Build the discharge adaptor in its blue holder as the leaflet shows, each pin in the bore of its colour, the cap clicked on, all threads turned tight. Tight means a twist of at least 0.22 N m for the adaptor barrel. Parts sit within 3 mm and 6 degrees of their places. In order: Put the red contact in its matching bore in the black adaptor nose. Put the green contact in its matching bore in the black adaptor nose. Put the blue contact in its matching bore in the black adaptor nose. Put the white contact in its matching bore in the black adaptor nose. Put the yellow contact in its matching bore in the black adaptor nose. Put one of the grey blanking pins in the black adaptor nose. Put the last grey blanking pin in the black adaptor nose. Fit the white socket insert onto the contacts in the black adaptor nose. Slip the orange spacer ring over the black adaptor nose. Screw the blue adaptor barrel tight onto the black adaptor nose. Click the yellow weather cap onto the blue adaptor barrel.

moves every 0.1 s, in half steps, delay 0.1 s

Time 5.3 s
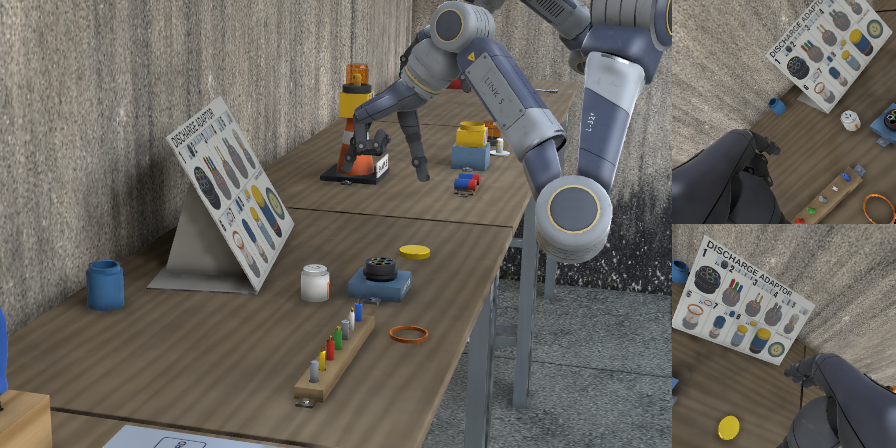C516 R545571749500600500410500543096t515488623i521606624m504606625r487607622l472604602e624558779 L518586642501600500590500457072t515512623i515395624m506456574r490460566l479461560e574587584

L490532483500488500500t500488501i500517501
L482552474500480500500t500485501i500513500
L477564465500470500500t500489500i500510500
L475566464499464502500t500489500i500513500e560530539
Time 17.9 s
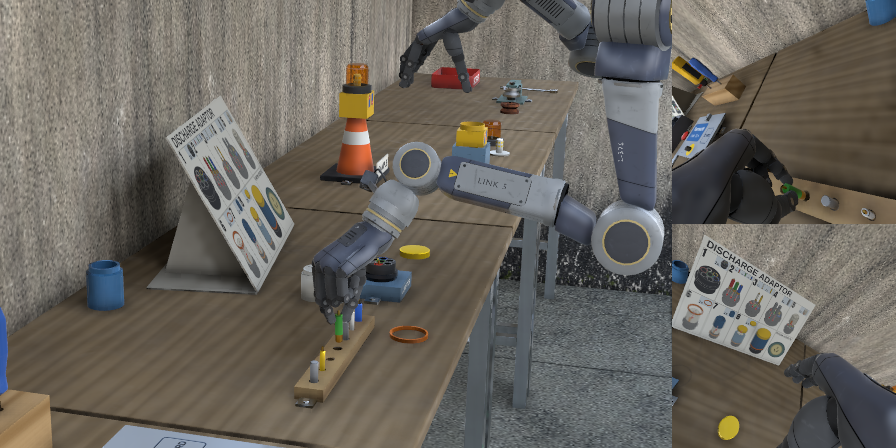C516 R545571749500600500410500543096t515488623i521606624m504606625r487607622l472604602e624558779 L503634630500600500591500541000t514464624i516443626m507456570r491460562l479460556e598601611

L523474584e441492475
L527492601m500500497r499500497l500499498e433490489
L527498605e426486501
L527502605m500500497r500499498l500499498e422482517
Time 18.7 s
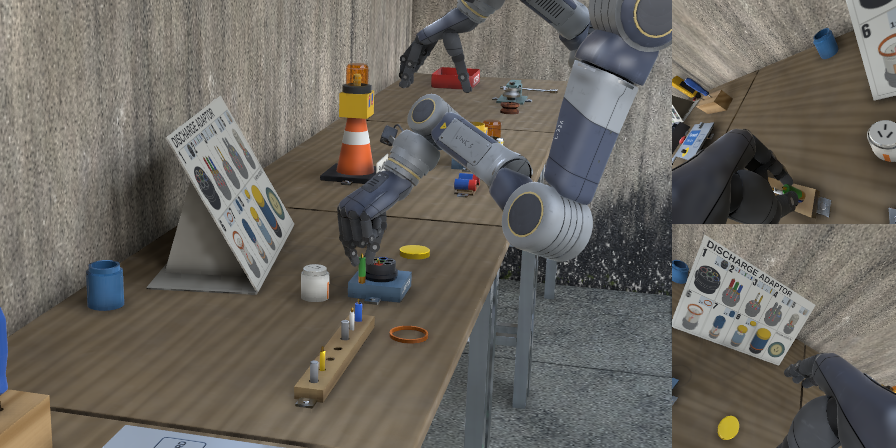C516 R545571749500600500410500543096t515488623i521606624m504606625r487607622l472604602e624558779 L512626669500600500591500542000t514464624i516444626m507455564r490459557l478459552e570595611

L529500606r500499499
L529500602e455468581
L527500595
L521498573
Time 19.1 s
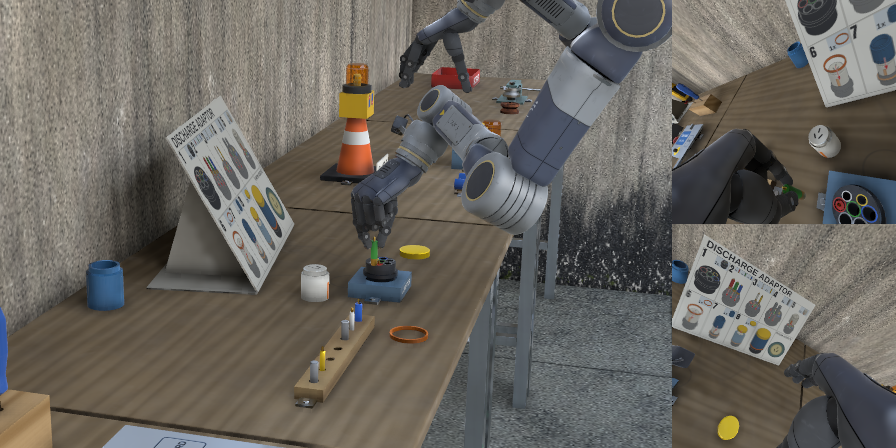C516 R545571749500600500410500543096t515488623i521606624m504606625r487607622l472604602e624558779 L518626692500600500591500542000t514464624i516444626m507455563r490458556l478458551e558589628

L515498549
L508500523
Lt502492497i501508497r499499499
Lt502495498i500505498m500501501r499499501l501500501
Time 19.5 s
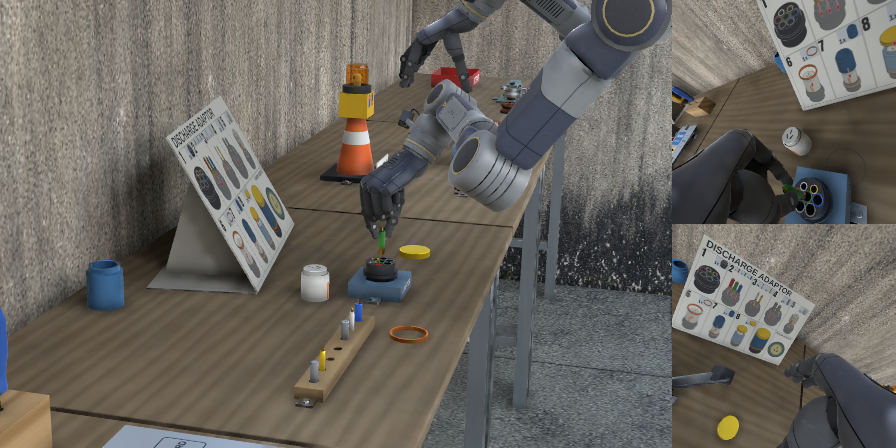C516 R545571749500600500410500543096t515488623i521606624m504606625r487607622l472604602e624558779 L521627705500600500591500542000t514464624i516444626m507455563r490458556l478458551e556585638

Lm500501502r500500502l501501502
Li501505499m500501503
Lr500501502l500501502
L501504498
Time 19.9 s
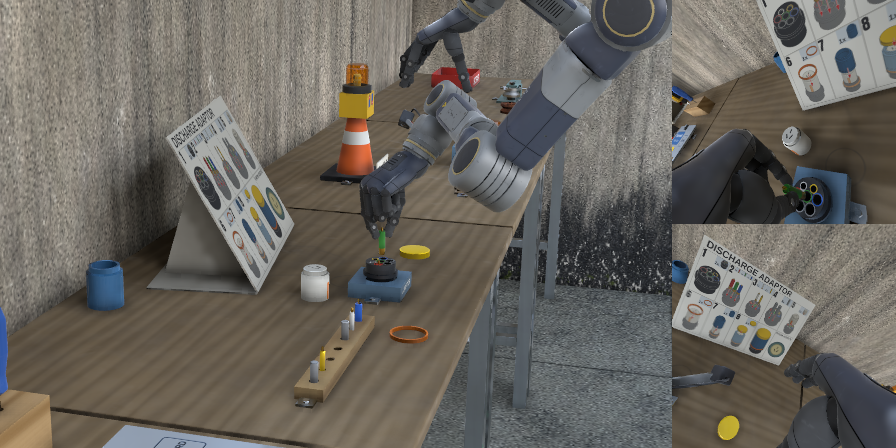C516 R545571749500600500410500543096t515488623i521606624m504606625r487607622l472604602e624558779 L521627704500600500591500541000t515465624i516443626m507456564r490458558l479459552e556585638

L499512497
L499518497498500499500
L501520498
L501522498
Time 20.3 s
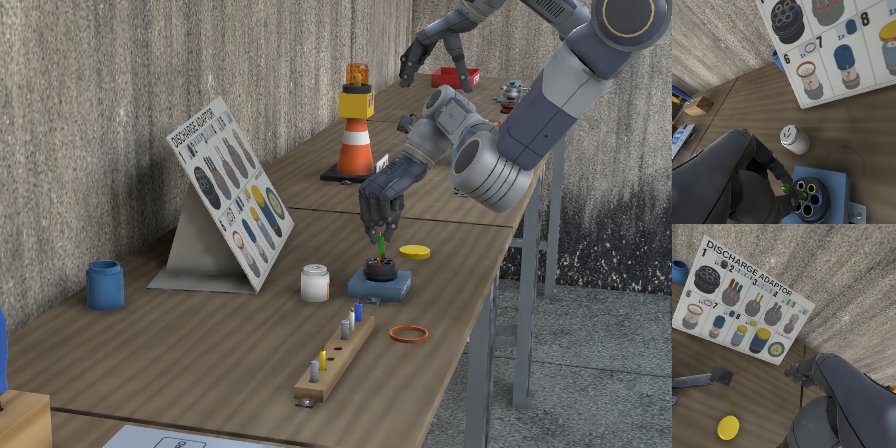C516 R545571749500600500410500543096t515488623i521606624m504606625r487607622l472604602e624558779 L521629704500600499591500541000t515465624i516443626m507456566r490458559l478459554e556585638

L501522496
L501520496
L501520498
L501514498
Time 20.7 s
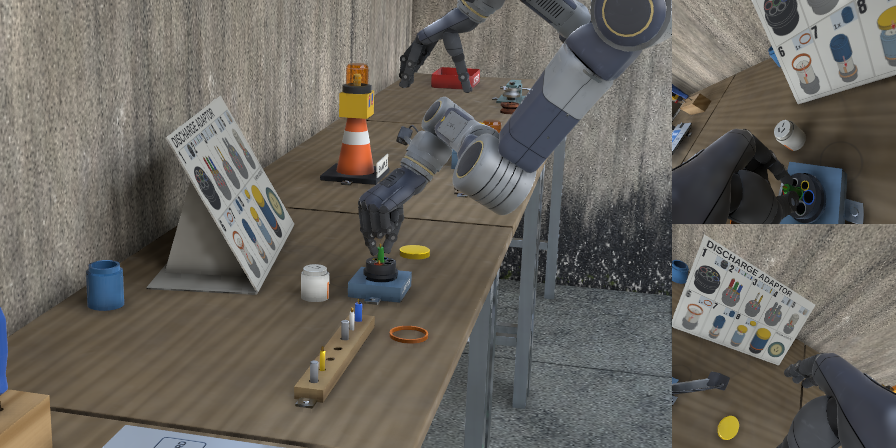C516 R545571749500600500410500543096t515488623i521606624m504606625r487607622l472604602e624558779 L521634704500600499591500541000t516465624i516443626m507456566r490458559l478459554e558586638

L501506496
hold
hold
hold
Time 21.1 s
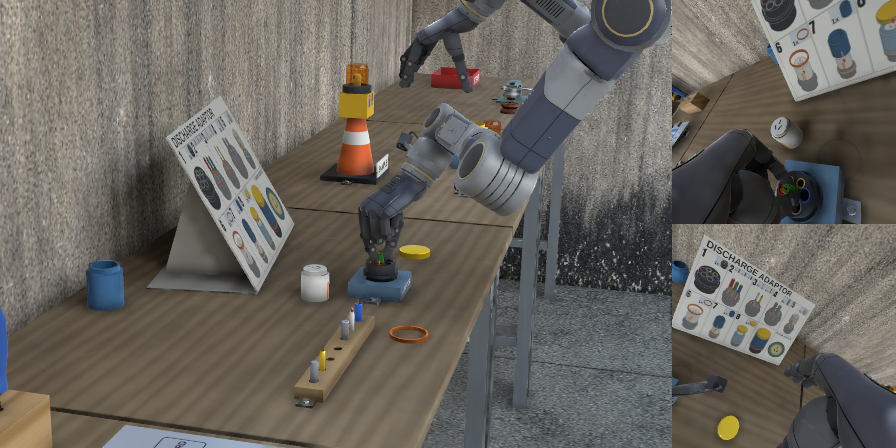C516 R545571749500600500410500543096t515488623i521606624m504606625r487607622l472604602e624558779 L521636704500600499591500541000t516465624i516443626m507456566r490458559l478459554e558586638

Lt500498500i500503499m500500501
Lt500499500i500501500m500500499
Lt500501500i500498500m500500499
Lt500502500i500497500m500500499
Lt500504500i500496500
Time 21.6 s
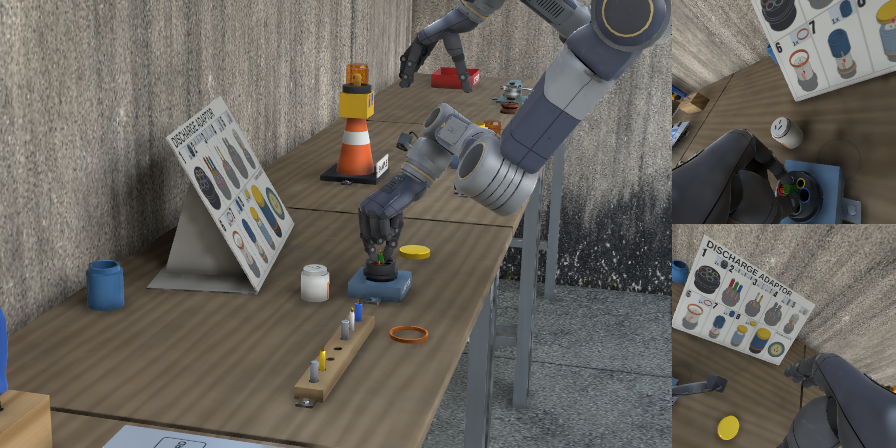C516 R545571749500600500410500543096t515488623i521606624m504606625r487607622l472604602e624558779 L521636704500600499591500541002t515466624i516442626m507456565r490458559l478459554e558586638

Lt500506500i499493500m500500502r500500502l500500501
Lt500503500r500501504l500500502
Li499496499m500502504r500501505l500500503
Lm500502505r500502503l500500502
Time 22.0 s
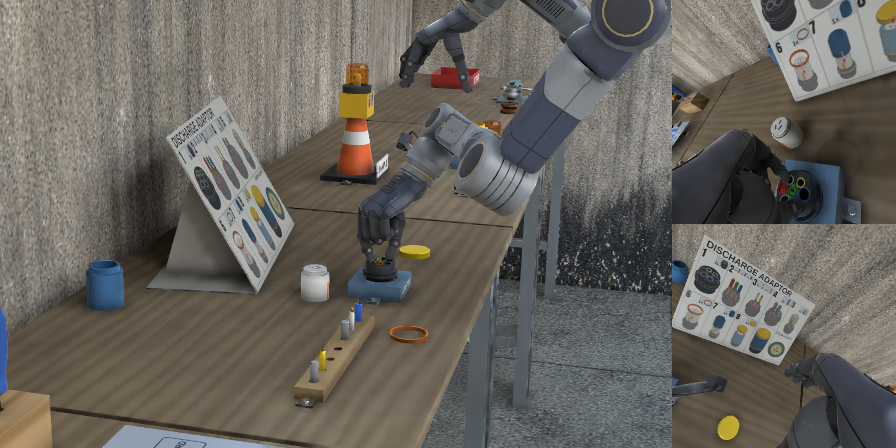C516 R545571749500600500410500543096t515488623i521606624m504606625r487607622l472604602e624558779 L521636704500600499591500541010t515471624i515436626m507456567r490459562l478460555e558586638

Lr500500502l500500502
L501490498r500500502
L500474496i500501500m499500502
L495468474m499499502l501500501e491500479
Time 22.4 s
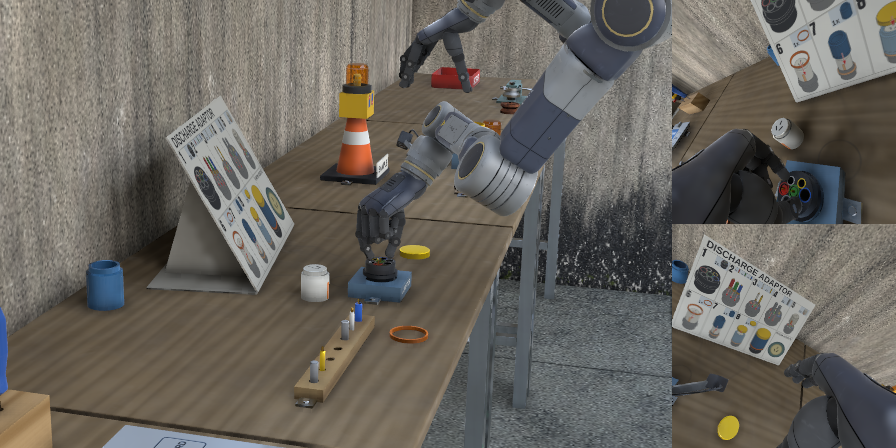C516 R545571749500600500410500543096t515488623i521606624m504606625r487607622l472604602e624558779 L521635704500600499591500541009t515471624i515435625m507458571r490460565l478460557e558586638

L489476440e499512448
L483488414
L481494402m500499501l500501501
L480498398m500499501
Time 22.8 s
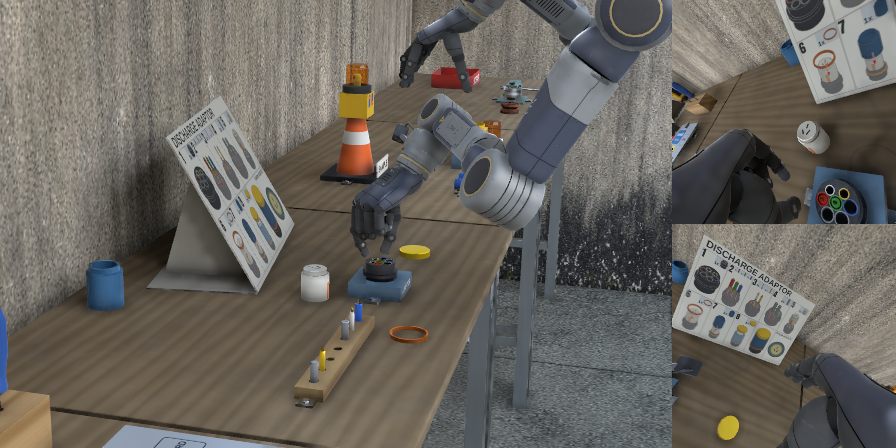C516 R545571749500600500410500543096t515488623i521606624m504606625r487607622l472604602e624558779 L517631691500600499591500541009t515471624i515435625m506457573r490460566l479460558e559589628

L480500398e550526427
L480500398e558522435
L480500399l501500501e568520447
L482516415e569518467
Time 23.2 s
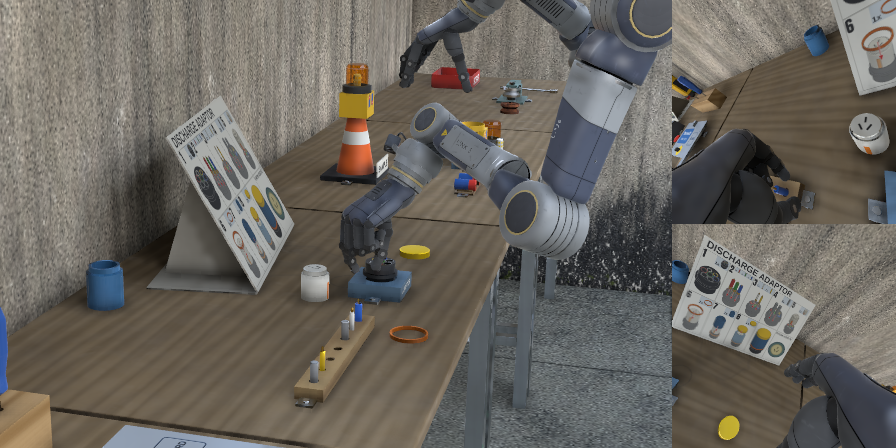C516 R545571749500600500410500543096t515488623i521606624m504606625r487607622l472604602e624558779 L513630668500600500591500541010t515471624i515436625m506457574r490460566l478461559e571595612

L489546446e557514486
L495556474e538510498
L499546491e521506502
L501526498e508502501
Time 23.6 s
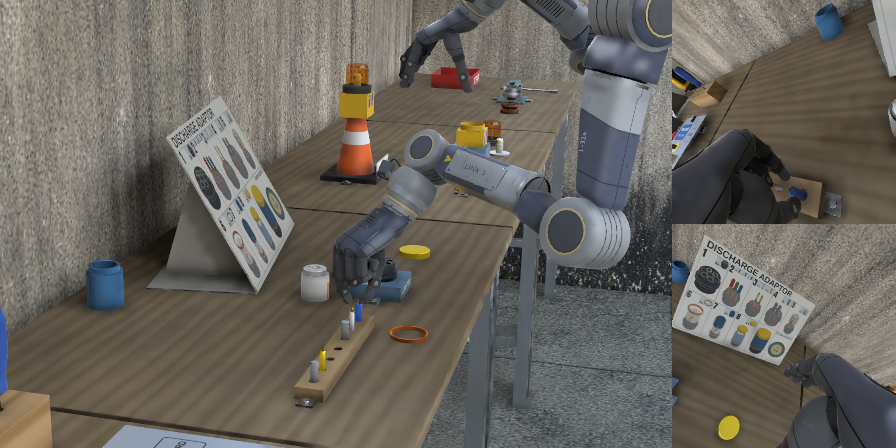C516 R545571749500600500410500543096t515488623i521606624m504606625r487607622l472604602e624558779 L510640658500600500591500541010t515471624i515436625m506457574r490460566l479461560e584599608

L503510499e503500499
Le499500497
L501498496502500501500
L501498498
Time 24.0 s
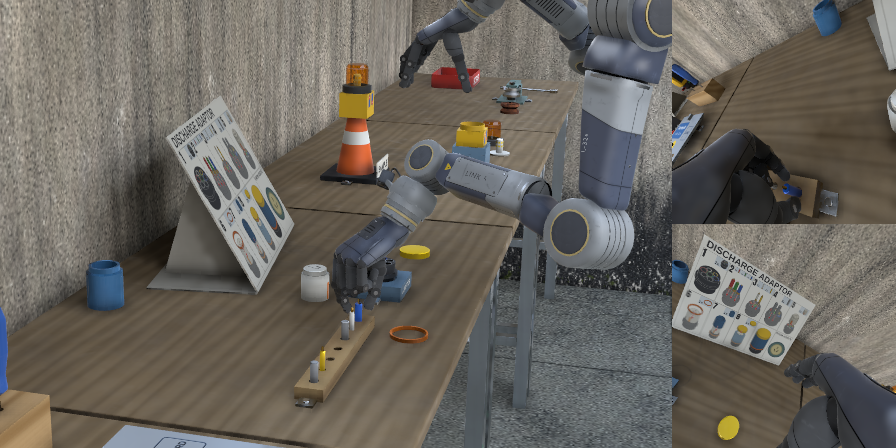C516 R545571749500600500410500543096t515488623i521606624m504606625r487607622l472604602e624558779 L511642658500600500591500541010t515471624i515436625m506457574r490460566l479461560e585599608

hold
hold
Lt500496500i500503500
Lt500495500i500504500
Lt500495500i500504500
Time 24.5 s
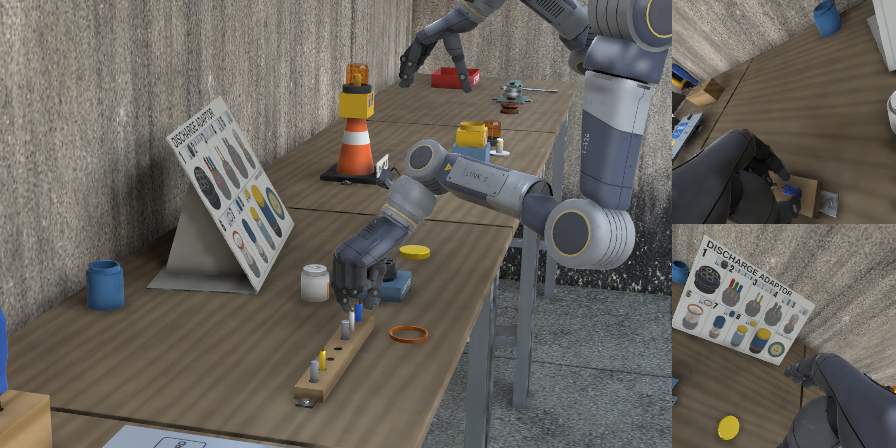C516 R545571749500600500410500543096t515488623i521606624m504606625r487607622l472604602e624558779 L510642658500600500591500541009t515470624i515436625m506457574r490460566l479461560e586599608

Lt500495500i501504500
Lt500496500i501504500
L503500499t500496500i501504500
Lt500498499i500501499
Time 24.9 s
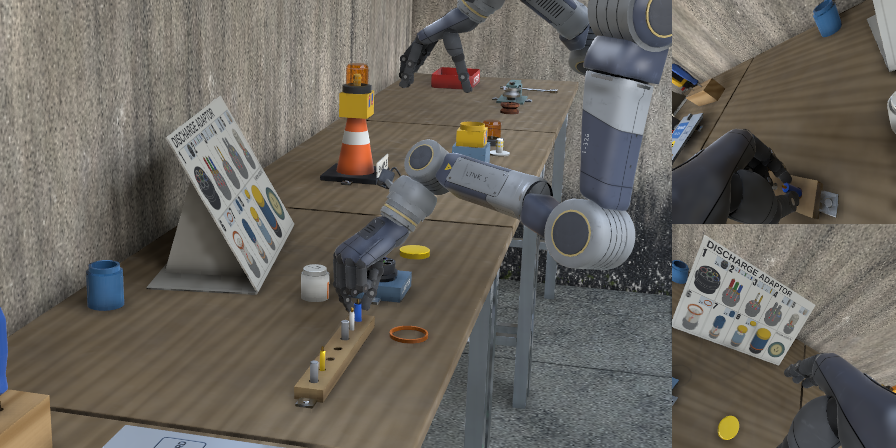C516 R545571749500600500410500543096t515488623i521606624m504606625r487607622l472604602e624558779 L510642658500600500591500541001t515464625i516441626m506456574r490460566l479461560e586599608

L503496499t500494498i500505498m500500499r500500499l500500499
L503482497t501490496i501509496m500500497r500500497l500500497
L503464499i501510497
L502438501m500500497r500500497l501500497
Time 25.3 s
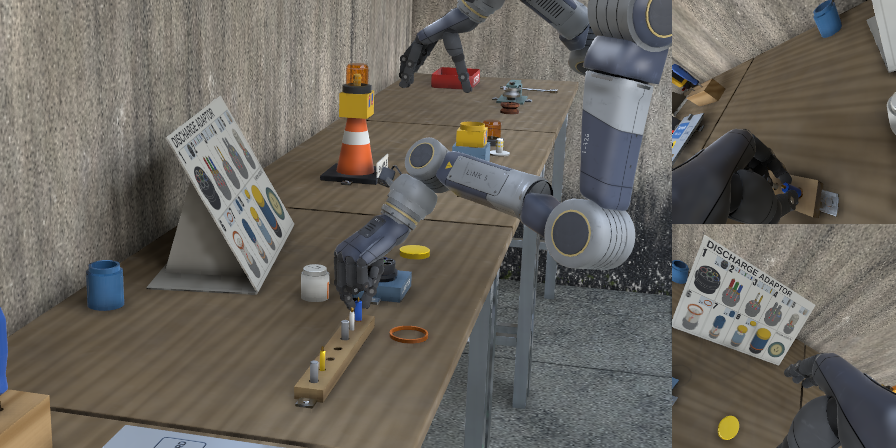C516 R545571749500600500410500543096t515488623i521606624m504606625r487607622l472604602e624558779 L511640658500600500591500541000t515463624i516442625m506456573r490460565l479461559e586599608

L505422509t501491497m500500497r500500497l501499498e449486493
L513440544t501490497i502510497m500500497l501499498
L520472581m500500497r500500497l500500498
L523492599m500500497l500500498
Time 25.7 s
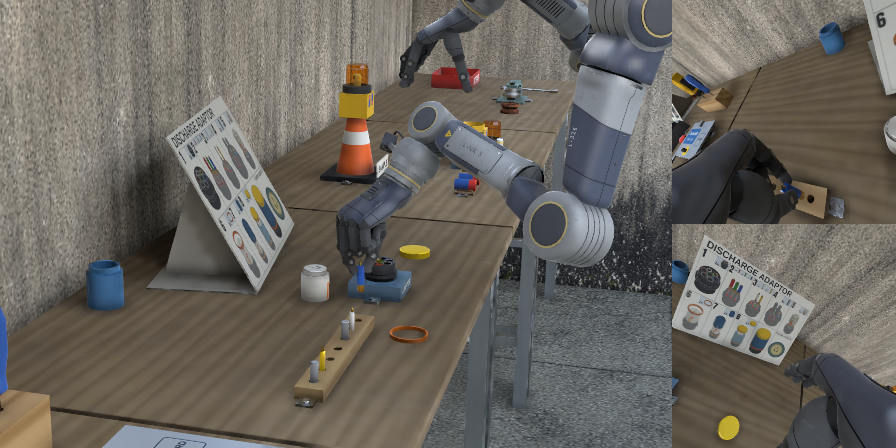C516 R545571749500600500410500543096t515488623i521606624m504606625r487607622l472604602e624558779 L512627663500600500591500541000t515463624i516442625m506456569r490460561l479460555e576597608

L524498602m500500497r500499497l500500498
L526500603e441470573
L527502601m500500497r500499498l500499498e449468579
L526500598
